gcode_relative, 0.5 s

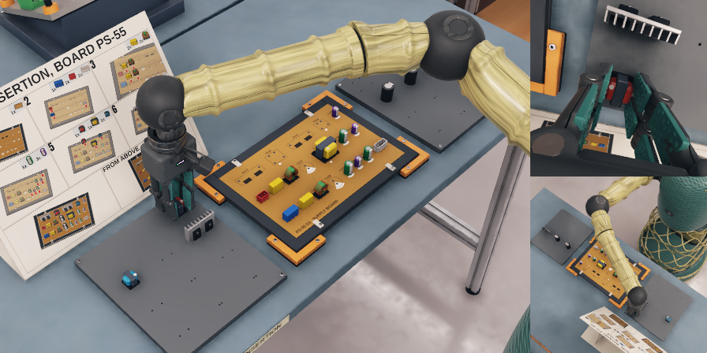R 768 246 40, 0 0 -100, -9 100 0, 26. Camera -68 724 1102, 53 -44 -72, -63 -77 0

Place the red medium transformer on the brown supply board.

G91 G1 X-2.4 Y-32.6 Z30.1 A0.0 B0.0 C-12.8 S0.0
